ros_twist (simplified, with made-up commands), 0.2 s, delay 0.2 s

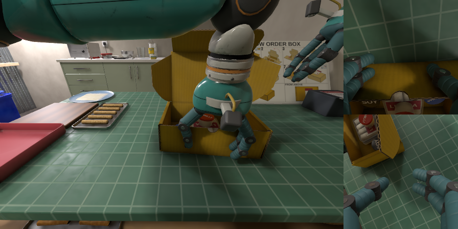R 528 -310 170, 10 43 -90, 90 -43 -11, 34, tips 0 -26 145, 12 25 147, -12 25 147. L 416 -83 41, 14 -2 -99, 21 98 1, 76, tips 0 47 145, 12 -46 147, -12 -46 146. Base. Head 0 26. Camera 195 0 220, 90 0 -43, 0 -100 0

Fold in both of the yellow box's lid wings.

right_twist: {linear: {x: 0.000, y: 0.000, z: 0.000}, angular: {x: 0.00, y: 0.00, z: 0.00}}
right_gripper: {position: 0.034}
right_thumb: {thumb_x: 0.000, thumb_y: 0.000, thumb_z: 0.000}
right_index: {index_x: 0.000, index_y: 0.000, index_z: 0.000}
right_middle: {middle_x: 0.000, middle_y: 0.000, middle_z: 0.000}
left_twist: {linear: {x: -0.029, y: 0.028, z: 0.077}, angular: {x: -0.15, y: 0.04, z: 0.35}}
left_gripper: {position: 0.065}
left_thumb: {thumb_x: 0.000, thumb_y: -0.044, thumb_z: 0.000}
left_index: {index_x: 0.000, index_y: 0.040, index_z: 0.000}
left_middle: {middle_x: 0.000, middle_y: 0.040, middle_z: 0.000}
cmd_vel: {linear: {x: 0.000, y: 0.000}, angular: {z: 0.00}}
head: {pan: 0.00, tilt: 0.00}
